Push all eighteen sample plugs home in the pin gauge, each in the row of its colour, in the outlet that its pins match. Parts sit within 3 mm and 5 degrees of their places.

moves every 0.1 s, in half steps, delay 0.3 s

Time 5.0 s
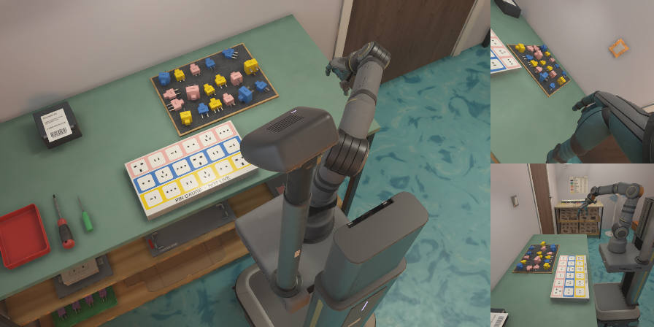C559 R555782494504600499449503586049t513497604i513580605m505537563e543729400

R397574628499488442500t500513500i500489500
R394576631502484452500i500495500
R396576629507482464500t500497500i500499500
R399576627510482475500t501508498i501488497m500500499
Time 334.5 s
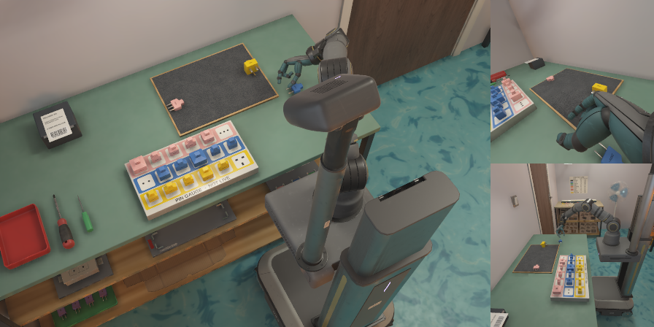C559 R523825533456561434426517565017t513519604i513560606m505536562e550758479

R560530548520536498500
R533530527
hold
hold
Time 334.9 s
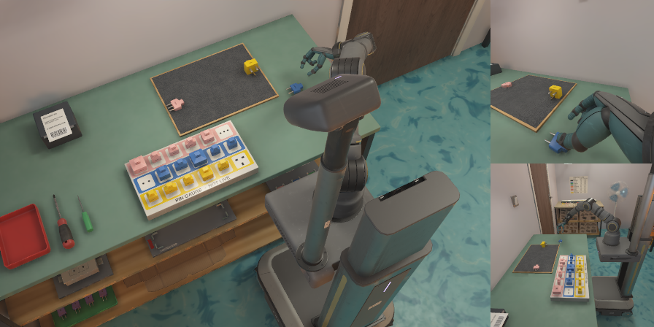C559 R542827548439570464452503588017t513519604i513560606m505536562e558758480

R500502500
hold
R500500500
hold
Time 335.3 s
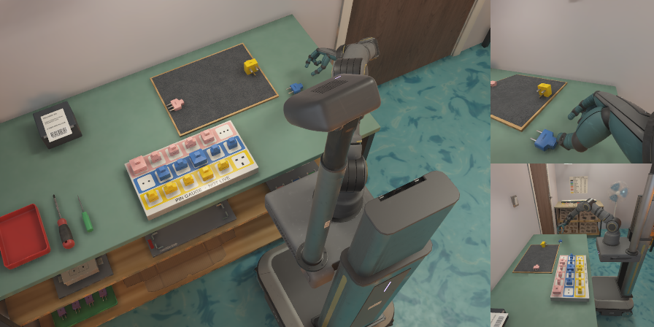C559 R544831550437572470457500590017t513519604i513560606m505536562e559759480

R496506498
R489516494
R479530489
R470542484
R465550483503500500500
R465552483
R474552486
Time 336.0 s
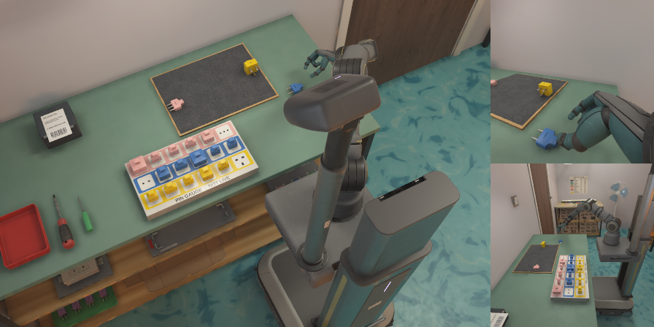C559 R543833549437572470457500590017t513519604i513560606m505536562e559759480

R485548492
R493542495
R499530499
R500520500
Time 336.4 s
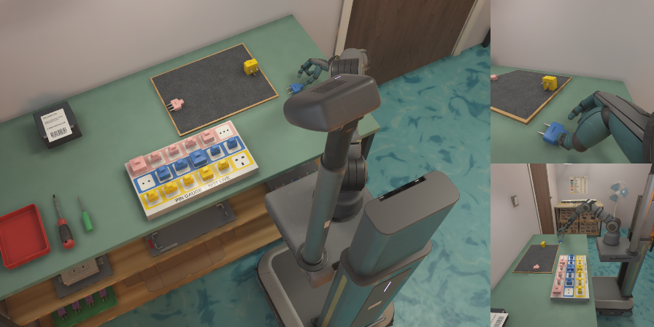C559 R538841547437572470457499590017t513519604i513560606m505536562e558761481

hold
hold
hold
hold
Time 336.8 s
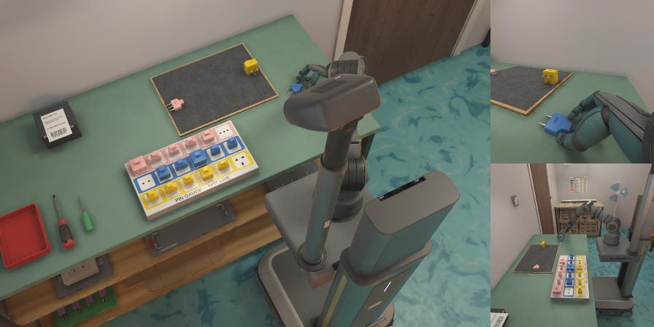C559 R537847546437572470457499590017t513519604i513560606m505536562e558764483

hold
hold
R499500499
Rt500500501
hold
Rt499500501
R500502500t499500500
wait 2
R500502500t499506500i500494500
R501504499
Ri500493500
